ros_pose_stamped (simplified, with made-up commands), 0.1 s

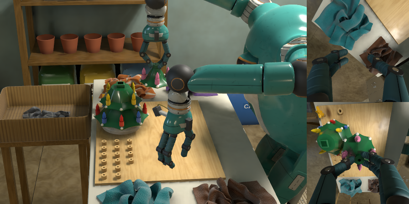R 473 -35 1029, 0 0 -100, -100 -1 0, 12, tips 0 -15 144, 12 15 146, -12 15 146. L 461 456 965, 1 0 -100, -75 -66 -1, 46, tips 0 32 145, 12 -32 146, -12 -31 146. Base. Camera 631 1543 1714, -9 -88 -47, -100 9 1
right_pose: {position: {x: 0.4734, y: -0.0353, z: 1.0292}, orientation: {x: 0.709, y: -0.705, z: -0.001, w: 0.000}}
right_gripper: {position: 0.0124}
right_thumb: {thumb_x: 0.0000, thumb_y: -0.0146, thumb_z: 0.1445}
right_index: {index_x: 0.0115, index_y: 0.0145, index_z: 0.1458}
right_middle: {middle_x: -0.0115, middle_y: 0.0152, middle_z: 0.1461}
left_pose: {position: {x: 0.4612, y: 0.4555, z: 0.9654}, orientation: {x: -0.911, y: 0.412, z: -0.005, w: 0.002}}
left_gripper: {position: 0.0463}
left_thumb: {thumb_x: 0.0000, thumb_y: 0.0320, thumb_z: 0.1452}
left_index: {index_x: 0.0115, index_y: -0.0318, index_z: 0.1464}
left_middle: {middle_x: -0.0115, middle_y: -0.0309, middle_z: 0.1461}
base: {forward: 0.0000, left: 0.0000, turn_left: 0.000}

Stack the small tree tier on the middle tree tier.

right_pose: {position: {x: 0.5262, y: -0.0461, z: 1.0281}, orientation: {x: 0.706, y: -0.708, z: 0.003, w: 0.002}}
right_gripper: {position: 0.0000}
right_thumb: {thumb_x: 0.0000, thumb_y: 0.0041, thumb_z: 0.1355}
right_index: {index_x: 0.0115, index_y: 0.0000, index_z: 0.1399}
right_middle: {middle_x: -0.0115, middle_y: -0.0005, middle_z: 0.1393}
left_pose: {position: {x: 0.4613, y: 0.4555, z: 0.9652}, orientation: {x: -0.911, y: 0.413, z: -0.005, w: 0.001}}
left_gripper: {position: 0.0464}
left_thumb: {thumb_x: 0.0000, thumb_y: 0.0316, thumb_z: 0.1450}
left_index: {index_x: 0.0115, index_y: -0.0316, index_z: 0.1464}
left_middle: {middle_x: -0.0115, middle_y: -0.0307, middle_z: 0.1459}
base: {forward: -0.0001, left: -0.0001, turn_left: 0.000}
